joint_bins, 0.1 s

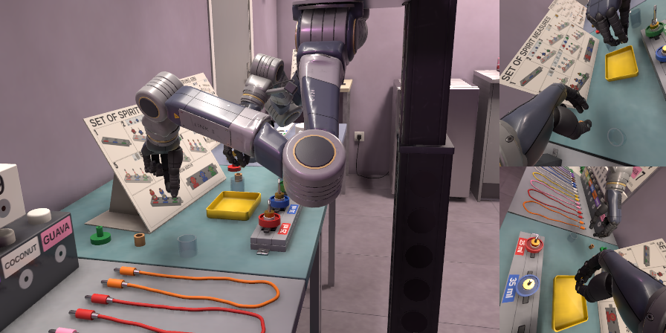R joints 19 43 -84 121 32 -83 27, 297 77 142, 0 0 -100, 50 87 -1, 3, tips 14 36 124, 24 52 125, 6 57 126, -10 43 56, -22 42 51. L joints 87 53 -81 107 82 -81 -46, 393 270 132, 0 0 -100, -50 87 0, 20, tips 15 -29 124, 23 -65 125, 7 -64 125, -10 -40 66, -22 -40 59. Torso joints 657. Base. Camera -16 1117 447, 26 -92 -28, -96 -26 -4

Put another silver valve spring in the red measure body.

107 128 132 123 120 124 140 0 128 128 128 128 128 128 128 128 128 128 128 128 128 128 128 128 128 128 128 128 128 128 54 128 128 128 128 128 128 128 128 128 128 128 128 128 128 128 128 128 128 128
